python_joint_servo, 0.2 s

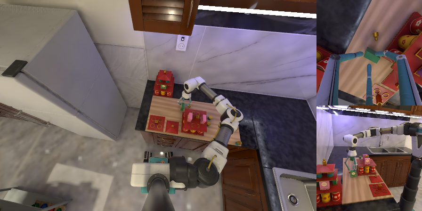R joints 77 43 -87 73 -98 82 37, 606 -234 101, 0 0 -100, -99 10 0, 44, tips 0 -28 200, 24 14 199, -25 14 199. Torso joints 476. Base. Camera 43 -7 1132, 46 2 -89, 2 -100 0
arm.servo_j([1.347, 0.743, -1.515, 1.275, -1.704, 1.430, 0.639])
arm.gripper.move(0.044)
arm.move_thumb(0.000, -0.028, 0.200)
arm.move_index(0.024, 0.014, 0.199)
arm.move_middle(-0.025, 0.014, 0.199)
torso.move(0.476)
base.move(0.000, 0.000, 0.000)

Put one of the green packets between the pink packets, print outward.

arm.servo_j([1.337, 0.743, -1.517, 1.273, -1.709, 1.417, 0.639])
arm.move_middle(-0.025, 0.015, 0.199)
